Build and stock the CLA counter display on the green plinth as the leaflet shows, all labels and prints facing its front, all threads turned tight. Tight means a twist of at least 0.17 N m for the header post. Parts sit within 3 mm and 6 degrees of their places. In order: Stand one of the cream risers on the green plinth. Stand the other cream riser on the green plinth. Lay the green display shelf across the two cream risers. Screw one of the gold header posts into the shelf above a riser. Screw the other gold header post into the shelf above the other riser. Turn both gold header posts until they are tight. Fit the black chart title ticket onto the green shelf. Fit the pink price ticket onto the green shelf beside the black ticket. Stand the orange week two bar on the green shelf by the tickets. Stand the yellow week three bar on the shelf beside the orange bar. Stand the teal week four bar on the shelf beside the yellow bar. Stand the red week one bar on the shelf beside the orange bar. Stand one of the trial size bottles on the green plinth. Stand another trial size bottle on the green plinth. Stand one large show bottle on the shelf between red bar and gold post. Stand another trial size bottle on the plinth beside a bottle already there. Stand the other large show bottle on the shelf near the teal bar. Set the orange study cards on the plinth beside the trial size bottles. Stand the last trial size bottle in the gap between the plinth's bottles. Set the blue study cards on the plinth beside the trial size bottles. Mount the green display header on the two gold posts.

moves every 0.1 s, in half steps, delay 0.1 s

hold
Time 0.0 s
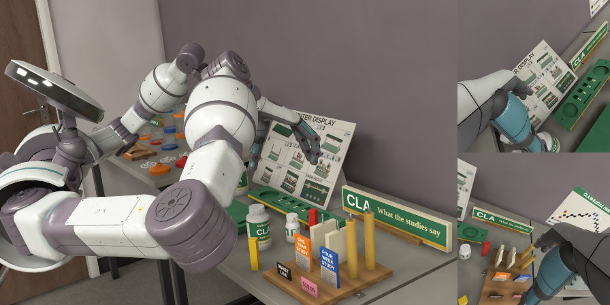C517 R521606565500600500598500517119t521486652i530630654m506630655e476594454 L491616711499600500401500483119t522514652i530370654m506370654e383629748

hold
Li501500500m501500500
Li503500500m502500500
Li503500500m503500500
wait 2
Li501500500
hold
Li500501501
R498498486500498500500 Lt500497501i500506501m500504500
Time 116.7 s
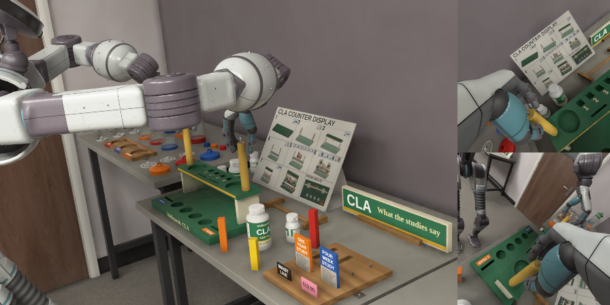C517 R498620651501600502415500552034t521531654i533585655m508585655e466561548 L447623730500600498416499446034t522469653i533415655m509415654e344549795

R500502504496390500500e520480613 L502502498504390502500e638472459
R500498504496390500500e513476604 L502500500504390502500e631476450
R496500503494390499500e506450599 L498500498503390504500e622452441
R498498504494390497500e497424586 L498500498503390504500e607426433
R498496502496420498500 L498496500503420504500e571432446
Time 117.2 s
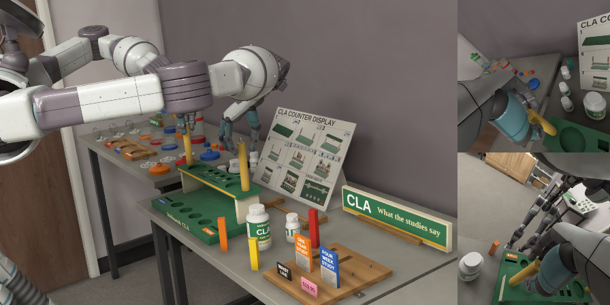C517 R498621652500600502408501460034t521531654i533585655m508585655e469551572 L448623730501600498496498400034t522469653i533415655m509415654e373539783

R496498500496462500500 L498496500503462504500
hold
hold
Rt500502500m501499500 Lt500501500
Rt500505500i500496500m501495500 L500500500t500497500i500504500m500504500
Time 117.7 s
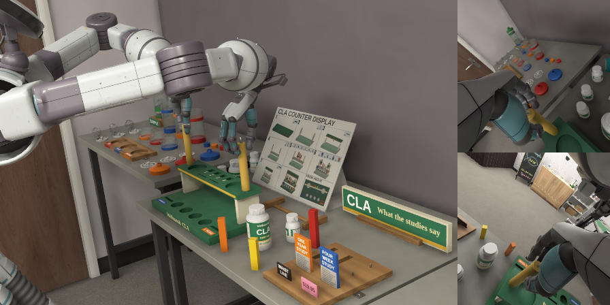C517 R497620652500600501422501438033t521531654i533585655m509585655e468549575 L447622730500600500523500403034t522469653i533415655m509415654e378535779

Rt500506500i500495500m500495500 Li500505500m500505500
Rt500505500i500495500m500494500 Li500505500m500505500
Rt500505500i500495500m500494500 Lt500497501i500505500m500505500
Rt500505500i500495500m500494500 Li500505500m500505500
Rt500501500i500495500m500494500 Lt500497500i500505500m500505500
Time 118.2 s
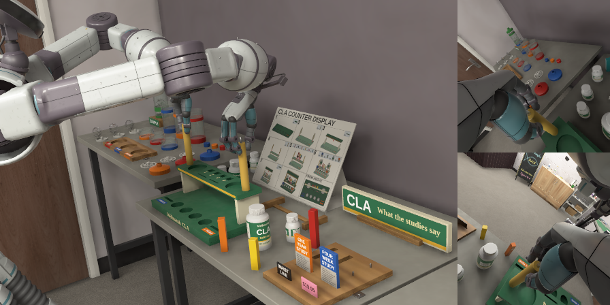C517 R497620652500600500422500438019t522538654i534578655m509577655e468549576 L447622730499600500522500403023t522465653i533422655m509422654e378535779

Ri500498500m500500499 Lt500495500i500505500m500505500
Rt500510497i499497499m500495498 Lt499499500i500505500m499500500
R502502500t502522493i499493497m499491495 Lt500492498i500503499m499503499
Rt503531489i498487495m499485493 Lt501481494i499507497m499508496
Lt502479493i498508496m500510495
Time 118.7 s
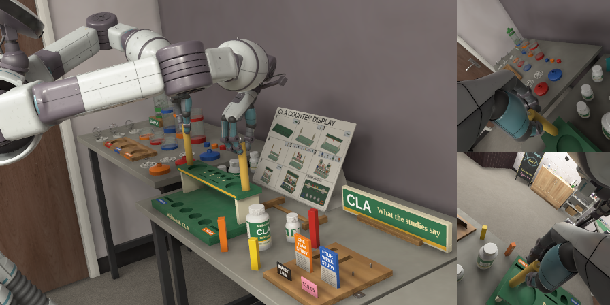C517 R497620652500600500422500438015t522540653i534575654m509576655e469549576 L447622730499600500523500403017t522462653i534426655m509425655e378535779

Rt503528490 Lt502480494i498510497m500511496
R500500500500530500500t502521493i498491497m499489496e499502488 L500500500500530500500i498510497
R500500498500572500500t501520494e498504464 L500500500500570500500
R500500496500600500500t502522492i498490496m499488495 L498500500498598500500t502479493i498510496e418502540
R500500496502608500500t502525491i498488496m499487494 L498500500498606500500t502476492i498512496m499512495
